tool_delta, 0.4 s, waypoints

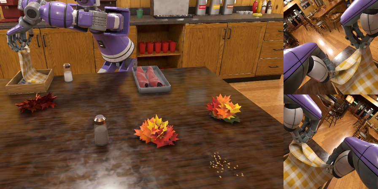R -638 281 1218, -7 99 -9, -89 -10 -44, 0, tips 15 42 123, 21 56 125, 4 58 124, -13 53 122. L -616 281 1107, -10 99 6, 99 10 -6, 0, tips 17 -43 123, 20 -58 125, 4 -57 125, -12 -52 121. Base. Camera 1258, 0 44 90, 100 0 0

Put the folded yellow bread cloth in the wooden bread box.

R481544581503501500499t503516493i499488495m500496498r500500500 L483456582497501500500t501484493i499512496m501504498r500500500 B500500500
